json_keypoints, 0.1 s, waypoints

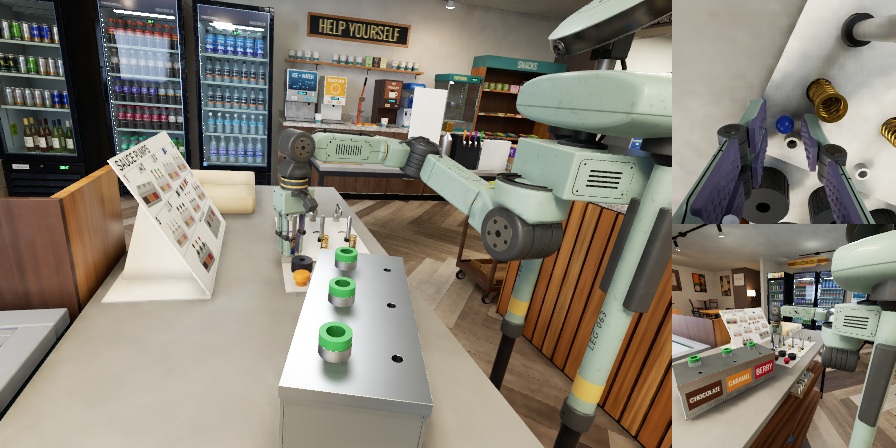R 693 -152 32, 0 0 -100, -79 -61 0, 28. Base. Camera 607 688 397, -2 -94 -34, -100 -1 8
{"arm": {"points": [692.7, -152.4, 152.1, 711.8, -137.2, 32.1, 673.8, -166.8, 32.0]}, "base": [0.0, 0.0, 0.000]}

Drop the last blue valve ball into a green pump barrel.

{"arm": {"points": [692.6, -152.6, 149.9, 704.3, -143.2, 29.9, 681.2, -161.1, 29.9]}, "base": [-0.2, -0.2, 0.001]}
